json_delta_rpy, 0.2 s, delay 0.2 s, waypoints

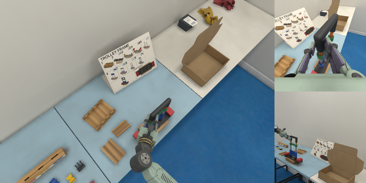R 618 -527 316, 46 -78 -43, -87 -49 -5, 28. Base. Camera 486 -270 1142, 32 -33 -89, -67 -74 3

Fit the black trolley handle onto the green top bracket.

{"arm": {"position": {"x": 0.2, "y": 0.1, "z": -10.6}, "grip": 0.13}, "base": {"forward": -0.1, "left": -0.2, "turn_left": 0.0}}
